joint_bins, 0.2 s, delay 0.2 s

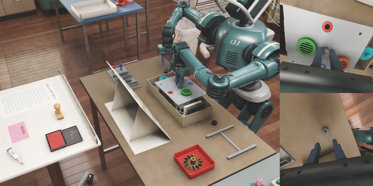R joints 82 98 -88 142 -94 85 -31, 257 -344 84, 1 0 -100, -97 26 0, 36. L joints 87 8 -82 103 -91 98 -83, 351 -47 134, 0 0 -100, 3 -100 0, 21. Torso joints 390. Base. Camera 1047 1027 1008, -32 -74 -59, -90 43 -4

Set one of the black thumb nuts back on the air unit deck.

127 128 127 127 127 127 125 83 128 128 128 128 128 128 128 0 128 128 128 128
